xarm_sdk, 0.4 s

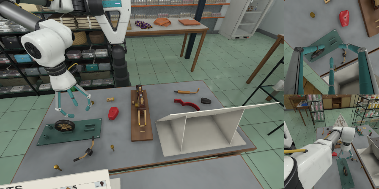R 561 -185 967, 0 0 -100, 89 47 0, 58, tips 0 -36 200, 30 17 200, -31 17 200. Base. Camera 961 46 1411, -71 10 -69, 14 99 0
arm.set_servo_cartesian([560.8, -185.0, 966.8, -179.9, 0.1, 117.7])
arm.set_gripper_position(281)
arm.move_thumb(0.0, -35.8, 199.8)
arm.move_index(30.3, 17.3, 199.8)
arm.move_middle(-30.5, 17.4, 200.0)
base.move(0.0, 0.0, 0.0)

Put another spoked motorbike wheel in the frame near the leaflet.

arm.set_servo_cartesian([563.0, -259.2, 971.1, -180.1, -0.2, 163.1])
arm.set_gripper_position(280)
arm.move_thumb(0.0, -35.6, 199.8)
arm.move_index(30.4, 17.3, 199.8)
arm.move_middle(-30.6, 17.3, 199.9)
base.move(0.0, 0.2, 0.0)
